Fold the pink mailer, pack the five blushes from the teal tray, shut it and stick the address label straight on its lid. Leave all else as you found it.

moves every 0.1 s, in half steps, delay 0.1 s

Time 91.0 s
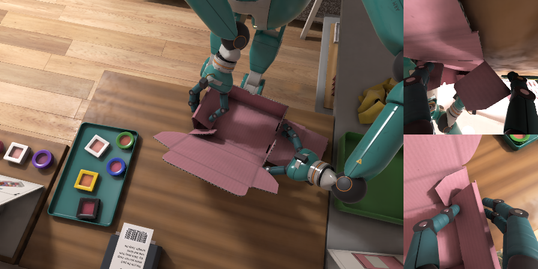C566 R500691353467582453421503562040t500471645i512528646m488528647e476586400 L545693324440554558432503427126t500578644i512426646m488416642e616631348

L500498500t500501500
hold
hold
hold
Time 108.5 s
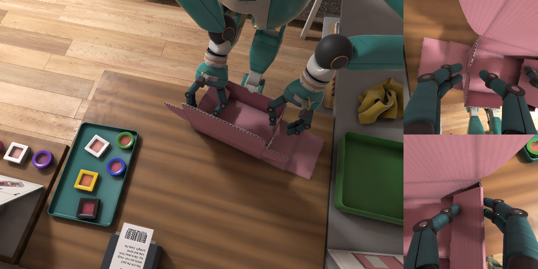C566 R499689352479581446410505542042t500470646i512528647m488529647e468584402 L553674335475595480406481527030t500524645i512477647m488477647e640628362

L529498482561442520500
L527508483559440520500
Rt500511498m500492498 L523516484558442518500
L515524486560444516500
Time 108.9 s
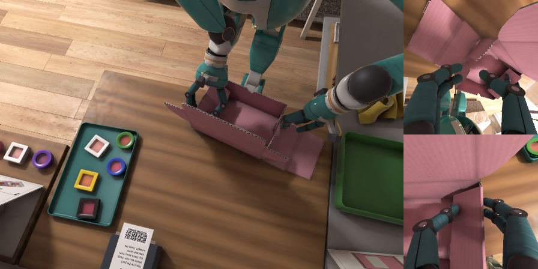C566 R499689352479581446410505542042t500470646i512528647m488528647e468584402 L558672333461592510410465475030t500524645i512477647m488477647e645627366

L508534490562444515500
L500542494562444515500
Rt500512498 L493550498562448515500
Rm500491498 L484560502558458516500
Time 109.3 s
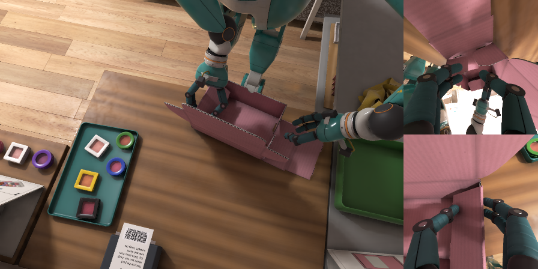C566 R499689352479581446410505542042t500470646i512528647m488528646e468584402 L560678331442576529434478428030t500524645i512477647m488477647e645635369

L477562508548468517500
L483542506526482512500
Rt500512498i500492498 L492516502507494504500
Rt500513498
